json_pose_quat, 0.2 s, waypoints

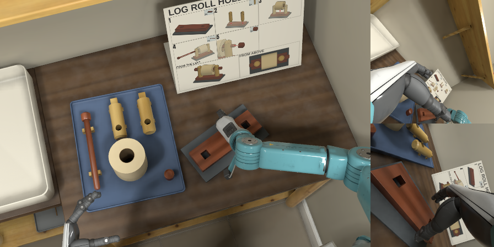R 490 -195 64, 7 -37 -93, 99 17 0, 92, tips 15 -7 124, 21 100 126, 4 100 125. L 390 232 278, 3 -98 17, -100 -2 9, 96, tips 15 12 123, 21 -106 124, 4 -106 125. Base. Camera 162 141 1370, 30 -16 -94, -46 -89 0
{"right": {"position": [0.490, -0.195, 0.064], "rotation": [0.148, 0.633, 0.749, -0.123], "gripper": 0.092, "thumb": [0.015, -0.007, 0.124], "index": [0.021, 0.100, 0.126], "middle": [0.004, 0.100, 0.125]}, "left": {"position": [0.390, 0.232, 0.278], "rotation": [0.558, 0.483, -0.424, 0.525], "gripper": 0.096, "thumb": [0.015, 0.012, 0.123], "index": [0.021, -0.106, 0.124], "middle": [0.004, -0.106, 0.125]}, "base": [0.000, 0.000, 0.000]}

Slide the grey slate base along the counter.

{"right": {"position": [0.490, -0.203, 0.046], "gripper": 0.091, "thumb": [0.015, -0.006, 0.124]}}
